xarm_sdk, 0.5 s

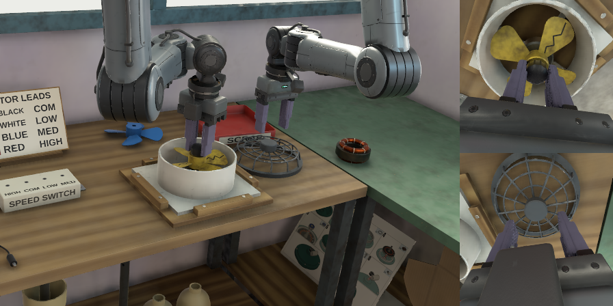R 247 -277 101, 0 0 -100, 0 -100 0, 62. L 200 -37 103, 0 0 -100, -92 -40 0, 30. Base. Camera -850 676 696, 72 -55 -43, -56 -82 11
right.set_servo_cartesian([246.6, -277.5, 100.5, 179.9, 0.1, 0.0])
right.set_gripper_position(564)
left.set_servo_cartesian([200.4, -37.4, 102.8, 179.9, 0.0, -66.6])
left.set_gripper_position(272)
base.move(0.0, 0.0, 0.0)

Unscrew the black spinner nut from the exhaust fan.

right.set_servo_cartesian([246.5, -277.5, 100.6, 180.0, 0.0, 0.0])
left.set_servo_cartesian([200.4, -37.3, 102.8, 179.9, 0.1, -23.8])
left.set_gripper_position(5)
base.move(0.1, -0.1, 0.0)
